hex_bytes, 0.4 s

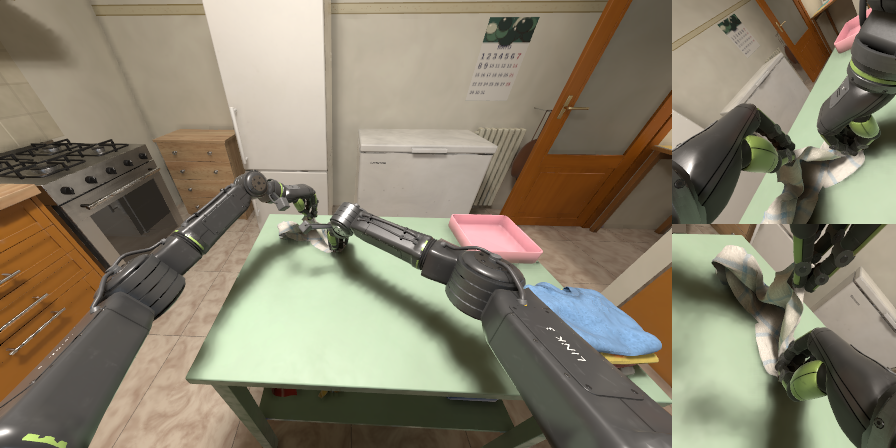R -7 496 548, 0 100 2, -17 -2 98, 0, tips 16 52 116, 21 57 123, 4 54 122, -13 57 122, -28 59 109. L -76 394 602, 26 94 23, -70 35 -62, 0, tips 15 -39 125, 22 -51 126, 7 -50 126, -13 -47 122, -28 -49 109. Base. Camera 1309, 0 58 81, 100 0 0

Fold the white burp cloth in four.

7FC7FF805800800800FFF80081D7F47F97E07FE7FD7D98018007DA8018057DA800800800800800800800FEA800800800800800800800800800800800800800800800800800800
